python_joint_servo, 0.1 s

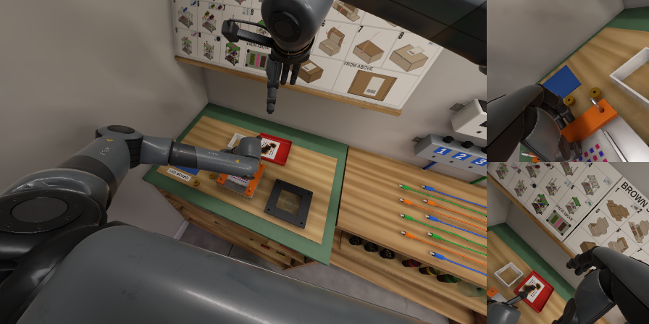R joints 96 44 -62 101 -111 94 -105, 503 49 453, 0 0 -100, 100 0 0, 96, tips 17 -13 122, 29 106 123, 6 107 125, -18 107 121. L joints 49 45 -83 102 41 -102 155, 500 198 64, 0 0 -100, -15 -99 0, 30, tips 17 -22 124, 26 -69 124, 6 -69 125, -14 -43 56. Torso joints 769. Base. Head 16 56. Camera 119 20 711, 54 15 -83, 28 -96 0
right.servo_j([1.670, 0.762, -1.076, 1.756, -1.937, 1.635, -1.841])
right.gripper.move(0.096)
right.move_thumb(0.017, -0.013, 0.122)
right.move_index(0.029, 0.106, 0.123)
right.move_middle(0.006, 0.107, 0.125)
right.move_ring(-0.018, 0.107, 0.121)
left.servo_j([0.855, 0.777, -1.453, 1.774, 0.720, -1.783, 2.707])
left.gripper.move(0.030)
left.move_thumb(0.017, -0.022, 0.124)
left.move_index(0.026, -0.069, 0.124)
left.move_middle(0.006, -0.069, 0.125)
left.move_ring(-0.014, -0.043, 0.056)
torso.move(0.769)
base.move(0.000, 0.000, 0.000)
head.move(0.279, 0.977)

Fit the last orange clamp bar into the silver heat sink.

left.servo_j([0.859, 0.790, -1.440, 1.799, 0.727, -1.801, 2.706])
left.gripper.move(0.033)
left.move_thumb(0.017, -0.021, 0.124)
left.move_index(0.026, -0.071, 0.124)
left.move_middle(0.006, -0.070, 0.125)
left.move_ring(-0.013, -0.043, 0.056)
